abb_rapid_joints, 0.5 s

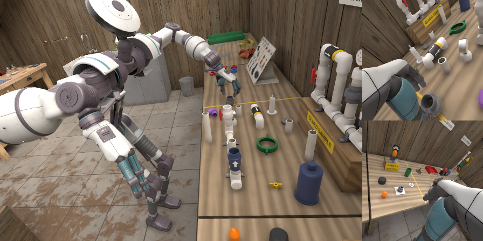R joints 109 113 -71 135 -109 76 -124, 439 -569 338, 1 1 -100, 85 -52 1, 119, tips 21 -14 152, 30 130 154, 6 130 155. L joints 74 96 -72 130 55 -38 38, 522 428 98, -1 0 -100, -98 22 1, 59, tips 21 -18 153, 34 -97 155, 9 -98 155. Torso joints 459. Base. Camera 802 -898 757, -39 76 -52, 92 35 -18
T_ROB_R: MoveAbsJ [109.4,113.2,-70.7,134.9,-108.7,75.8,-123.8], vmax, fine, tool0;
T_ROB_R: g_MoveTo 119.0;
T_ROB_R: Set_thumb [21.3,-13.6,151.9];
T_ROB_R: Set_index [29.9,129.6,153.6];
T_ROB_R: Set_middle [5.8,130.3,154.5];
T_ROB_L: MoveAbsJ [73.8,95.8,-71.8,129.6,54.6,-38.1,38.2], vmax, fine, tool0;
T_ROB_L: g_MoveTo 59.0;
T_ROB_L: Set_thumb [21.2,-18.1,153.5];
T_ROB_L: Set_index [34.0,-97.4,154.5];
T_ROB_L: Set_middle [9.2,-97.6,154.6];
Set_torso [458.9];
Set_base [0.0,0.0,0.0];

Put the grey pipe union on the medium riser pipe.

T_ROB_R: MoveAbsJ [109.4,113.1,-70.7,134.9,-108.8,75.9,-123.7], vmax, fine, tool0;
T_ROB_R: Set_thumb [21.2,-13.5,151.9];
T_ROB_R: Set_index [30.0,129.5,153.6];
T_ROB_R: Set_middle [5.7,130.2,154.5];
T_ROB_L: MoveAbsJ [71.5,94.1,-73.9,127.9,48.9,-35.4,41.5], vmax, fine, tool0;
T_ROB_L: g_MoveTo 22.3;
T_ROB_L: Set_thumb [21.2,-29.6,153.2];
T_ROB_L: Set_index [34.0,-85.3,154.6];
T_ROB_L: Set_middle [9.2,-83.8,154.6];
Set_base [-0.1,-0.2,0.0];
